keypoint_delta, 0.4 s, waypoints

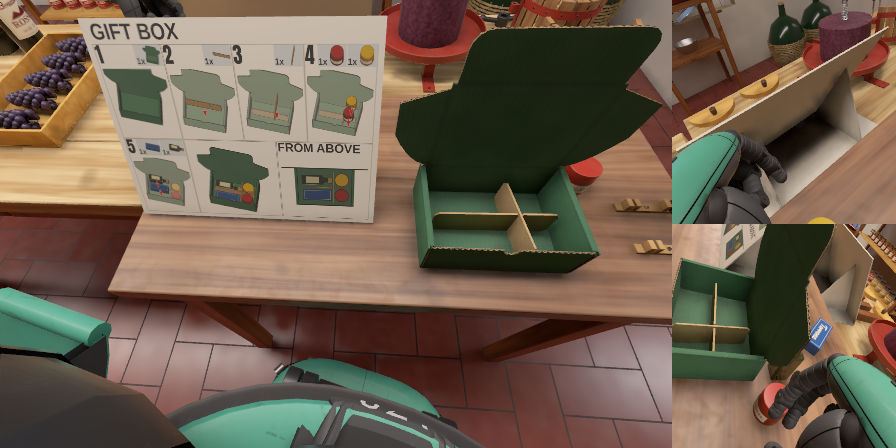R 478 311 291, -9 98 -15, -84 1 55, 17, tips 15 31 124, 24 63 125, 6 63 125, -10 40 66, -22 39 60. L -306 294 572, 40 90 -16, -39 1 -92, 36, tips 15 -12 125, 16 -82 126, 7 -44 75, -10 -40 66, -22 -39 60. Base. Head 17 51. Camera 464, -4 86 51, 100 4 0

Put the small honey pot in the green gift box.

R500500500496500503504500498t500499500i500500500m500500500r500500500l500500500 L513594497508489478522489493t500507500i499494500m500500500r500500500l500500500 B500500500
